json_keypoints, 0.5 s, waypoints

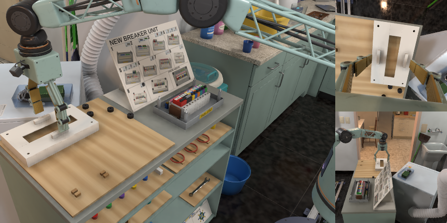R 894 656 920, -1 -1 -100, 100 0 -1, 142. Base. Camera 84 1038 1511, 52 -65 -55, -75 -65 6
{"arm": {"points": [895.4, 657.9, 1039.9, 812.9, 656.6, 920.9, 974.9, 656.3, 918.9]}, "base": [0.0, 0.0, 0.000]}

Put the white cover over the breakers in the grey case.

{"arm": {"points": [896.6, 659.0, 1037.4, 815.9, 660.0, 917.2, 977.9, 658.5, 917.5]}, "base": [0.0, -0.1, 0.000]}
